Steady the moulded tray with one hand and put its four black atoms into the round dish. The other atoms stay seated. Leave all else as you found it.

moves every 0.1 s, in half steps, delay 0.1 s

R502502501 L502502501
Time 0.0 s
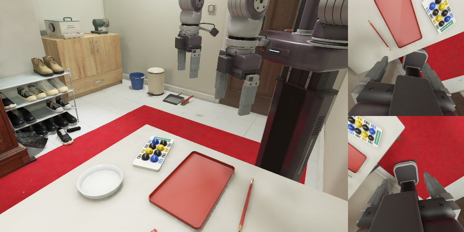C528 R511556438500600500463500593094e543443466 L536557372500600500463500593094e570441389

R502504501 L502504501
R502514501e502512501 L502514501e502512501
R502530501e502528501 L502530501e502528501
R500544503e500542500 L502544501e502542501
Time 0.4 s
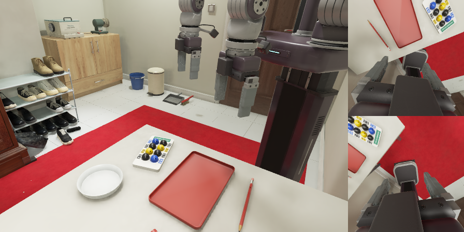C528 R511558438500600500463500593094e543444466 L536559372500600500463500593094e570442389

R500552503e498548499 L500552503e498548499
R502558501e497552498 L500558503e494552498
R502554501e498548499 L502554501e498548499
R502546501e500542500 L502544501e502542501
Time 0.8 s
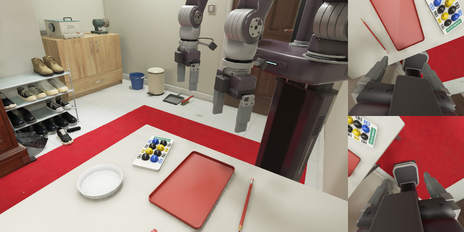C528 R511569438500600500463500593094e542454465 L536570372500600500463500593094e569453389

R502542501e502540501 L502540501e502540501
R502542501e502542501 L502542501e502540501
R502546501e502544501 L502546501e500544500
R500546503e500544500 L502546501e500544500
